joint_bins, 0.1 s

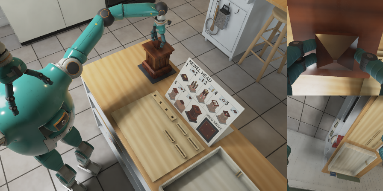R joints 162 53 -61 96 -40 115 -173, 209 -54 566, 26 0 -96, 0 100 0, 126, tips 0 -75 146, 12 74 147, -12 74 147. L joints 54 116 -55 58 -64 90 -64, 291 742 247, -3 2 -100, 88 -47 -3, 50, tips 0 35 145, 12 -32 146, -12 -32 147. Torso joints 451. Base. Camera 776 -268 1194, -30 52 -80, 87 50 0

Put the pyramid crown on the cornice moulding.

128 128 128 128 128 128 128 255 128 128 128 128 128 128 128 128 128 127 128 127 129 129 126 128 71 128 128 128 128 128 128 128 128 128 128 128 128 128
